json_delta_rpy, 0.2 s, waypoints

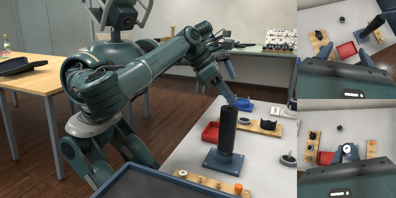R 504 -112 1001, 62 14 -77, 25 -97 2, 23. L 439 92 1005, 53 -37 -76, -57 -82 0, 80. Base. Camera 610 -804 1245, -45 82 -35, 88 47 -1

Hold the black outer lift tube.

{"right": {"position": {"x": 5.1, "y": -38.1, "z": 19.3}, "rotation": {"roll": 0.0, "pitch": 0.2, "yaw": 0.3}, "grip": 0.14}, "left": {"position": {"x": 0.0, "y": -7.7, "z": -2.1}, "rotation": {"roll": 0.0, "pitch": -0.2, "yaw": -0.8}}, "base": {"forward": -0.5, "left": 0.0, "turn_left": 0.0}}
